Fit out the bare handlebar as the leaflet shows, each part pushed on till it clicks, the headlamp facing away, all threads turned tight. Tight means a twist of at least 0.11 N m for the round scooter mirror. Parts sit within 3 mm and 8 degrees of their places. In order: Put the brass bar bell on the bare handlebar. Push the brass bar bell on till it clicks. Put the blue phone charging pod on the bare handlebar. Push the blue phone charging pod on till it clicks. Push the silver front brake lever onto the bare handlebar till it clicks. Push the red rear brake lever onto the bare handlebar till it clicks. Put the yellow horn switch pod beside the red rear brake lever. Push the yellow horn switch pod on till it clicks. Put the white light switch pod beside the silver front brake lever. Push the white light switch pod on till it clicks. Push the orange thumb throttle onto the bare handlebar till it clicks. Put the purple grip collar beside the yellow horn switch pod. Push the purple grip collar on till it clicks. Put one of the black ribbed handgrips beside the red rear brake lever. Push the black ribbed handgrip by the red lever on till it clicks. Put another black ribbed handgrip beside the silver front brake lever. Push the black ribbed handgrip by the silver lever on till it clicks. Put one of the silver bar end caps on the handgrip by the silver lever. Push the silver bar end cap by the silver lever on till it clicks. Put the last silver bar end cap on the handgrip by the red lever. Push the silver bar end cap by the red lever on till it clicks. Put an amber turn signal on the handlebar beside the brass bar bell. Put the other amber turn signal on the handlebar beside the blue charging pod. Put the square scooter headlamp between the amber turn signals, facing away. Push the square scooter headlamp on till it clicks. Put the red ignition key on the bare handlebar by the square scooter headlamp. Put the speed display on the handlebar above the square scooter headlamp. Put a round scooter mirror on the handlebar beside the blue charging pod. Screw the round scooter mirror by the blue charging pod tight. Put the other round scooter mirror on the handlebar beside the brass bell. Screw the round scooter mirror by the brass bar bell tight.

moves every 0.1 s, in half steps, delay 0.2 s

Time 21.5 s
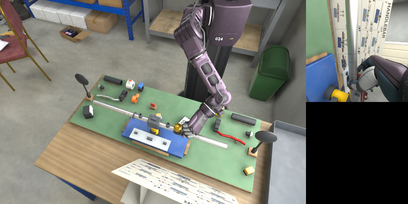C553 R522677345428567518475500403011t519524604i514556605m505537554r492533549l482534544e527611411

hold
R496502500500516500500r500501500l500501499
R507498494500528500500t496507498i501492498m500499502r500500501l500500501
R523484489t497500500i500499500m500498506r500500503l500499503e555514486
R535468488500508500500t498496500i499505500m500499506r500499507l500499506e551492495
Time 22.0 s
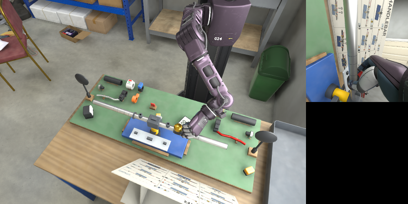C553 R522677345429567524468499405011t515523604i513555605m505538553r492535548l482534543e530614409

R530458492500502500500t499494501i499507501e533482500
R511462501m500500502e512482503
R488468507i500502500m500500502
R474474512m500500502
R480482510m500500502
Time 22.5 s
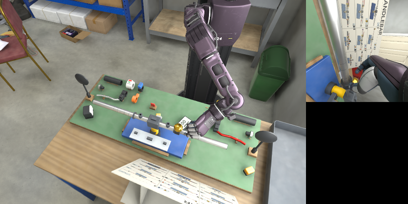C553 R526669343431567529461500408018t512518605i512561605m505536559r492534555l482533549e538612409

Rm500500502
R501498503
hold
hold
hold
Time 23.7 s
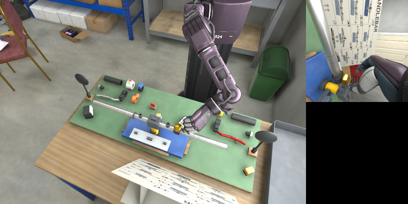C553 R523661344431567529461500408018t512518605i513561605m505536562r492534555l482533549e536602410

hold
hold
hold
hold
hold
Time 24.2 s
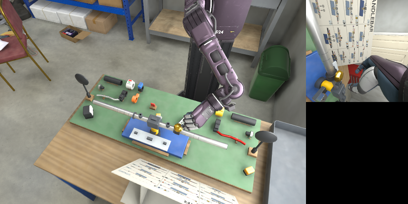C553 R523657344431567529461500408018t512518605i513561605m505536562r492534555l482533549e536599410

B500498500
B497492500
B493480499
B488467499
B484455499
B480447499
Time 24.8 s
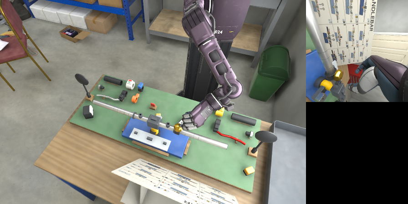C553 R519657346431566529461500408018t512518605i513561605m505536562r492534555l482533549e529599413

B479442499
B479442499
B480445499
B483452499
B486461499
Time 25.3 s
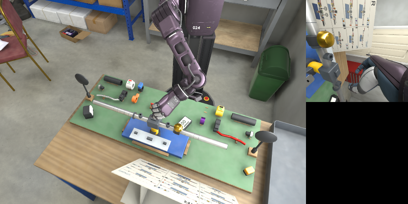C553 R489657358432567529460500408018t512518605i513561605m505536562r492534555l482533549e500599425

B491473499
B495487499
hold
hold
R504498500
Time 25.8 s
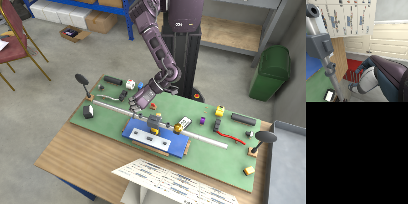C553 R473657365432567530460500408018t512518605i513561605m505536562r492534555l482533549e488599430

hold
hold
hold
hold
hold
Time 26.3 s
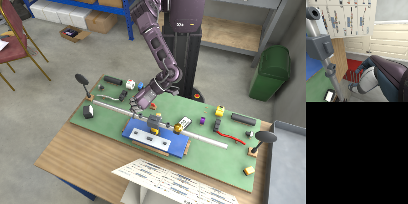C553 R474657364432567530460500408018t512518605i513561605m505536562r492534555l482533549e488599430

hold
hold
R500508522498500495500t500492500i500508501
R499520548494500488500
R496534578488500474500i500507500
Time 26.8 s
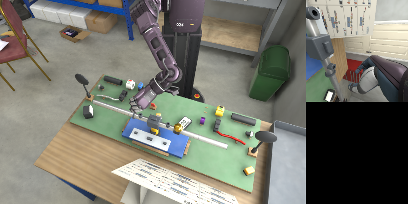C553 R474657365432567530460500408018t512517605i513561605m505536562r492534555l482533549e487599430

R495546599484498464500e407456547
R493554614478498452500e387464562
R493560623476500444500e366490574
R494562625474500437500e333540591
R494564625476498433500e315596616
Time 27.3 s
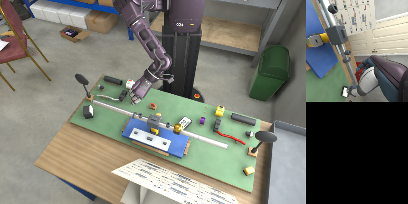C553 R473669386453586518462499408030t512510605i513569605m505536562r492534555l482533549e462590443

R491562626475498435500e322636648
R491560626475498440500e356654673
R495552617477500449500e401634677
R496548602484500459500e443594663
R498542574489500473500
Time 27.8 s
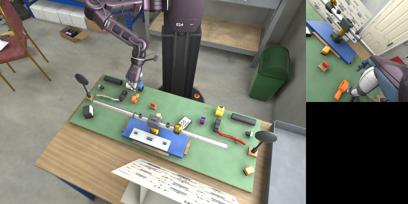C553 R472683413500600500463500407030t512510605i513569605m505536562r492534555l482533549e428613469

R501538545494500484500
R502524519499500493500
R502512505
hold
R500500500500500500500
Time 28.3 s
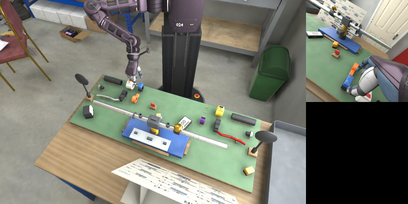C553 R472693430522597491463500407030t512510605i513569605m505536562r492534555l482533549e420627494

hold
hold
hold
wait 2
R504500497
hold
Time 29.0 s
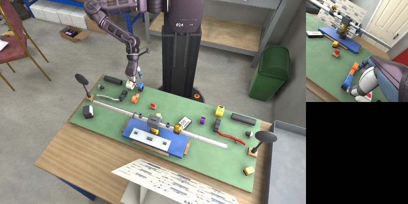C553 R472693430522597491463500407030t512510605i513569605m505536562r492534555l482533549e420627495

R504500497
hold
hold
hold
R504528500500502500500
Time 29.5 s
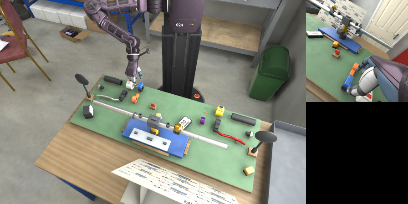C553 R472693429522597491463500407030t512510605i513569605m505536562r492534555l482533549e420627494

R506552501500504500500
R507560499
R505552498e506524478
R504532500e504522491
Re501514503
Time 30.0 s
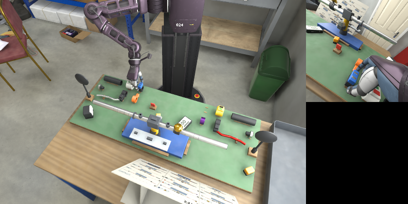C553 R473703429522597491462500408030t512510605i513569605m505536562r492534555l482533549e421628488

Rl501499501
hold
hold
R502502501t500504500i500496500
R503504499500502500500t500505500i500495500
Ri500495500
